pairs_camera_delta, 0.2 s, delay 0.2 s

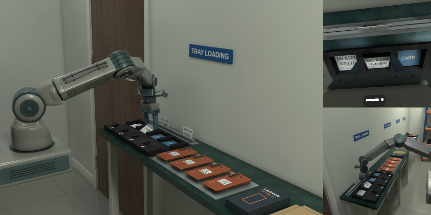R -53 88 1950, 5 96 28, 53 21 -82, 75. Base. Camera 618, 0 -97 -25

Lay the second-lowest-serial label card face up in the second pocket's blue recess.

position x=+0 y=+0 z=+0 rotation rx=+0.1 ry=+0.0 rz=-0.2 grip=+15 | base forward=+0 left=+0 turn_left=+0.0
